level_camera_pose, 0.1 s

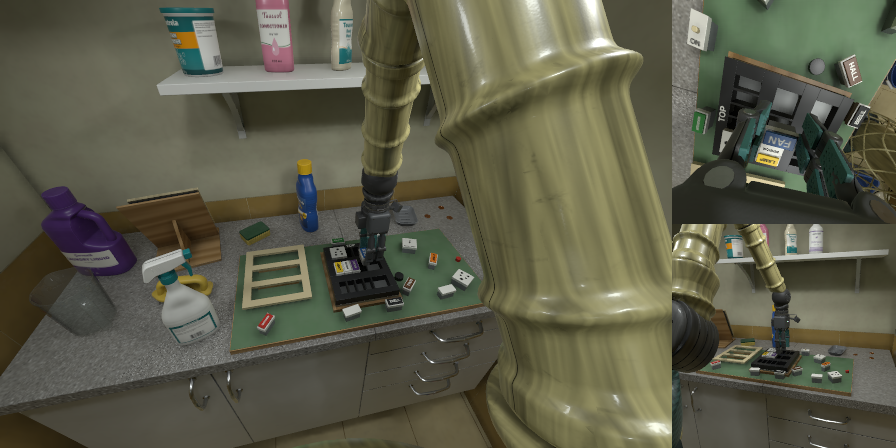R 101 534 568, 0 100 -1, 22 -1 -98, 44. Base. Head -15 38. Camera 658, 0 61 79, 100 0 0
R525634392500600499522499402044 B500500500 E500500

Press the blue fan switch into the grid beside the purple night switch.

R524634392499600499520499402034
